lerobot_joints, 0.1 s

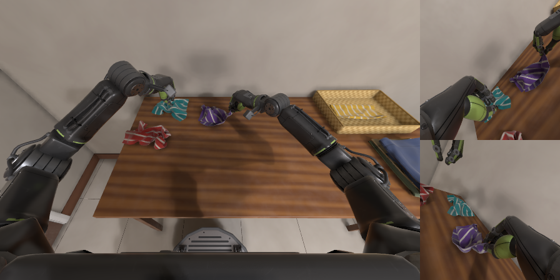R joints 50 33 -50 84 58 -37 0, 639 -103 893, 33 28 -90, 74 52 43, 0, tips 15 41 125, 22 51 126, 3 48 126, -13 47 121, -27 49 109. L joints 59 38 -47 105 40 -75 30, 586 157 984, 24 0 -97, -92 31 -23, 4, tips 14 -37 125, 21 -57 125, 4 -57 125, -13 -58 122, -28 -59 110. Torso joints 392. Base. Head 0 52. Camera 99 0 1354, 61 0 -79, 0 -100 0
{"right_j1.pos": 50.4, "right_j2.pos": 33.4, "right_j3.pos": -49.7, "right_j4.pos": 83.9, "right_j5.pos": 58.0, "right_j6.pos": -37.2, "right_j7.pos": 0.1, "right_grip.pos": 0, "right_thumb_x.pos": 15.5, "right_thumb_y.pos": 40.5, "right_thumb_z.pos": 125.0, "right_index_x.pos": 22.5, "right_index_y.pos": 51.3, "right_index_z.pos": 125.8, "right_middle_x.pos": 3.4, "right_middle_y.pos": 48.3, "right_middle_z.pos": 126.2, "right_ring_x.pos": -12.8, "right_ring_y.pos": 47.1, "right_ring_z.pos": 121.1, "right_little_x.pos": -27.1, "right_little_y.pos": 48.9, "right_little_z.pos": 109.3, "left_j1.pos": 59.0, "left_j2.pos": 38.3, "left_j3.pos": -47.0, "left_j4.pos": 104.8, "left_j5.pos": 40.5, "left_j6.pos": -74.9, "left_j7.pos": 29.7, "left_grip.pos": 5, "left_thumb_x.pos": 14.5, "left_thumb_y.pos": -37.4, "left_thumb_z.pos": 124.5, "left_index_x.pos": 20.8, "left_index_y.pos": -56.7, "left_index_z.pos": 125.3, "left_middle_x.pos": 3.8, "left_middle_y.pos": -56.8, "left_middle_z.pos": 125.3, "left_ring_x.pos": -13.0, "left_ring_y.pos": -57.9, "left_ring_z.pos": 122.0, "left_little_x.pos": -27.9, "left_little_y.pos": -59.3, "left_little_z.pos": 109.5, "t1.pos": 392.2, "forward.pos": 0.0, "left.pos": 0.0, "turn_left.pos": 0.0, "pan.pos": 0.0, "tilt.pos": 51.9}

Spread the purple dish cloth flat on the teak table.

{"right_j1.pos": 49.6, "right_j2.pos": 35.2, "right_j3.pos": -46.7, "right_j4.pos": 91.9, "right_j5.pos": 50.4, "right_j6.pos": -43.1, "right_j7.pos": 12.2, "right_grip.pos": 0, "right_thumb_x.pos": 16.9, "right_thumb_y.pos": 61.3, "right_thumb_z.pos": 116.7, "right_index_x.pos": 20.3, "right_index_y.pos": 40.2, "right_index_z.pos": 121.2, "right_middle_x.pos": 4.4, "right_middle_y.pos": 41.5, "right_middle_z.pos": 122.8, "right_ring_x.pos": -12.8, "right_ring_y.pos": 47.0, "right_ring_z.pos": 121.2, "right_little_x.pos": -27.0, "right_little_y.pos": 48.9, "right_little_z.pos": 109.3, "left_j1.pos": 59.0, "left_j2.pos": 38.3, "left_j3.pos": -47.0, "left_j4.pos": 104.7, "left_j5.pos": 40.5, "left_j6.pos": -74.9, "left_j7.pos": 29.7, "left_grip.pos": 4, "left_thumb_x.pos": 14.6, "left_thumb_y.pos": -37.1, "left_thumb_z.pos": 124.6, "left_index_x.pos": 20.8, "left_index_y.pos": -56.8, "left_index_z.pos": 125.3, "left_middle_x.pos": 3.8, "left_middle_y.pos": -57.1, "left_middle_z.pos": 125.5, "left_ring_x.pos": -13.0, "left_ring_y.pos": -57.8, "left_ring_z.pos": 122.0, "left_little_x.pos": -27.9, "left_little_y.pos": -59.3, "left_little_z.pos": 109.5, "t1.pos": 392.2, "forward.pos": 0.0, "left.pos": 0.0, "turn_left.pos": 0.0, "pan.pos": 0.1, "tilt.pos": 51.8}
